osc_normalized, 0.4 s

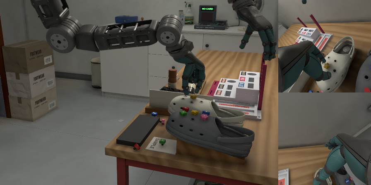R 432 -334 284, 14 4 -99, -49 -87 -10, 96, tips 15 -12 123, 21 106 124, 4 106 125, -13 107 122. L 326 -164 153, -7 1 -100, -92 38 7, 19, tips 15 -23 125, 15 -71 126, 7 -43 74, -10 -40 66. Base. Camera -620 -507 476, 82 47 -32, 50 -87 0

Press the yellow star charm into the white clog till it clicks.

[0.000, 0.000, 0.000, 0.000, 0.000, 0.000, -1.00, 0.000, 0.000, 0.000, 0.000, 0.000, 0.000, 0.000, 0.000, 0.000, 0.000, 0.000, 0.000, -0.053, 0.034, -0.058, 0.029, -0.046, 0.000, 0.59, 0.000, 0.000, 0.000, 0.000, 0.000, 0.000, 0.000, 0.000, 0.000, 0.000, 0.000, 0.000, 0.000, 0.000, 0.000]
